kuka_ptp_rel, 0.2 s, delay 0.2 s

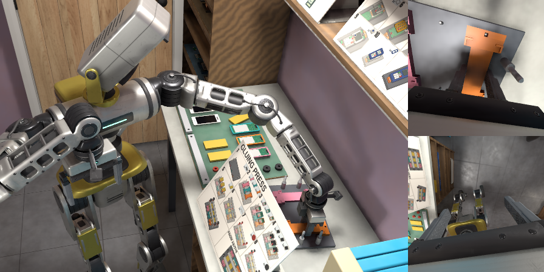R joints 107 41 -64 117 -59 115 -94, 307 -149 419, 0 0 -100, 0 -100 0, 110. L joints 81 50 -117 50 -71 61 56, 502 476 32, 0 -1 -100, 87 -50 1, 37. Torso joints 465. Base. Camera 1000 -374 1211, -59 46 -66, 58 81 5

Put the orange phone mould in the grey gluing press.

L: PTP_REL {A1 -0.46, A2 -0.30, A3 0.11, A4 -0.52, A5 0.17, A6 -0.22, A7 -0.24}
L: GRIP(29.1)
